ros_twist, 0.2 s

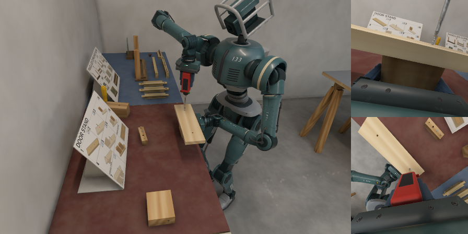R 323 -69 304, 1 0 -100, 51 -86 1, 42. L 352 -58 71, 87 -49 1, -49 -87 0, 100. Base. Camera 1023 692 822, -52 -63 -58, -78 62 3

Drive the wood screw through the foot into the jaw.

right_twist: {linear: {x: 0.000, y: 0.000, z: 0.000}, angular: {x: 0.00, y: 0.00, z: 0.00}}
right_gripper: {position: 0.032}
left_twist: {linear: {x: 0.000, y: 0.000, z: 0.000}, angular: {x: 0.00, y: 0.00, z: 0.00}}
left_gripper: {position: 0.090}
cmd_vel: {linear: {x: 0.000, y: 0.000}, angular: {z: 0.00}}
